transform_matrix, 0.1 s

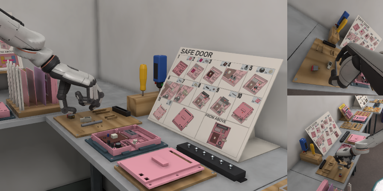R 515 -325 39, 3 -9 -100, 30 -95 10, 24, tips 23 35 155, 23 99 157, 9 61 105, -15 57 94, -31 56 84. Base. Camera -509 -517 362, 97 -2 -25, -2 -100 1
matrix: 0.954 0.299 0.034 0.515 0.301 -0.949 -0.090 -0.325 0.005 0.096 -0.995 0.039; gripper: 0.024; thumb: 0.023 0.035 0.155; index: 0.023 0.099 0.157; middle: 0.009 0.061 0.105; ring: -0.015 0.057 0.094; little: -0.031 0.056 0.084
base: 0.000 0.000 0.000

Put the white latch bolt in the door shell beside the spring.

matrix: 0.954 0.299 0.034 0.516 0.300 -0.950 -0.090 -0.325 0.005 0.096 -0.995 0.038; thumb: 0.023 0.034 0.156; ring: -0.015 0.058 0.094; little: -0.030 0.056 0.084
